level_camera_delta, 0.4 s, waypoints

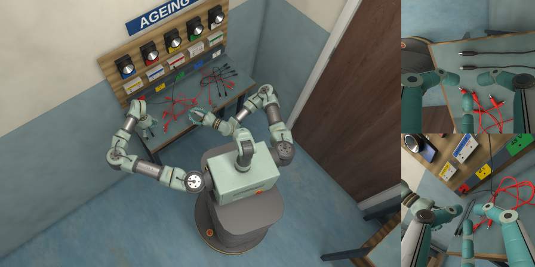R -100 1363 827, -88 0 48, 12 97 22, 22, tips 0 -19 146, 16 9 146, -17 10 147. L -352 1410 743, 1 100 0, -86 0 50, 30, tips 0 23 133, 20 -11 133, -20 -12 132. Base. Camera 2298, -3 89 45, 100 3 0

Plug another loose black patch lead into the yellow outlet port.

R507500504500500501499t500500500i500500500m500500500 L506498504499500501499t500500500i500500500m501501499 B501496499
